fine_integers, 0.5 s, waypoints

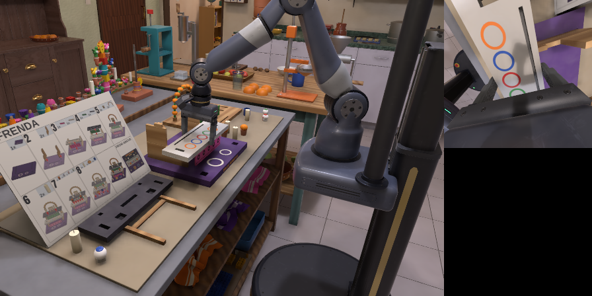R 490 190 138, 5 0 -100, 100 0 5, 92. Base. Camera 14 1088 595, 36 -83 -44, -91 -41 4
48988,18965,13768,21993,21997,556,9182,0,0,0

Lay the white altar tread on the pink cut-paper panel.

53673,10800,13558,21953,21871,683,8182,0,5,-1
